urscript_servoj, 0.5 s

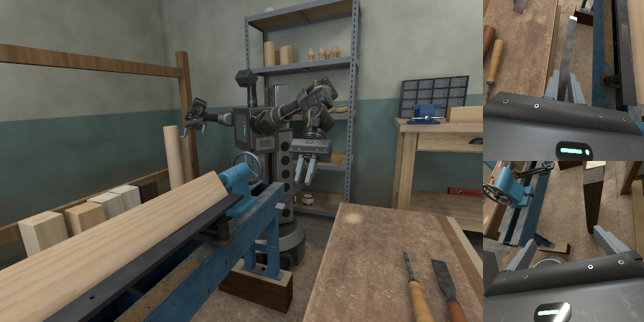R joints 95 41 -61 141 -64 -3 -43, 421 -59 908, 29 74 -61, 88 -46 -13, 110. L joints 41 121 -67 75 -29 17 -67, 252 929 871, 53 46 -71, 66 -75 0, 18. Torso joints 479. Camera 588 1488 1082, -28 -93 -23, -95 30 -6
servoj([1.6516, 0.7126, -1.0614, 2.4538, -1.1248, -0.0510, -0.7481]) # right
rq_move(0) # right
servoj([0.7173, 2.1180, -1.1629, 1.3074, -0.4978, 0.3004, -1.1768]) # left
rq_move(214) # left
set_torso([0.479])

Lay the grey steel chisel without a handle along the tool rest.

servoj([1.6504, 0.7144, -1.0607, 2.4542, -1.1235, -0.0501, -0.7497]) # right
servoj([0.2871, 1.9622, -0.6323, 1.1881, -0.6443, 0.1730, -1.0797]) # left
rq_move(255) # left
